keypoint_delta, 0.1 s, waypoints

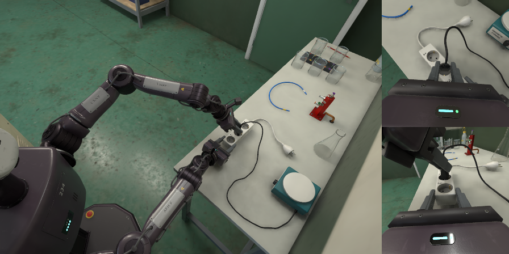R 203 806 529, 68 24 70, 72 0 -70, 50. L 250 762 579, 70 72 0, 0 0 -100, 26. Camera 838, 3 80 60, 100 -4 0

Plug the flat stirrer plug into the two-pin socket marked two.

R500499500508502493493502506 L499520500499502527499502475
